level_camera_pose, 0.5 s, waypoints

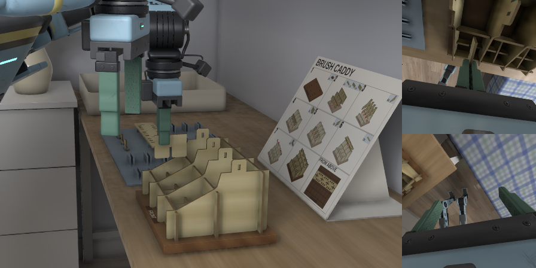R -93 158 733, 0 100 1, -10 1 -99, 110. L -68 295 1150, 0 100 1, 26 1 -96, 3. Base. Camera 1200, 0 24 97, 100 -2 0
R477540433500600501490501401110 L483574537500600501526501404003 B500500500

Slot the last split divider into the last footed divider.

L483582538500600501526501404000
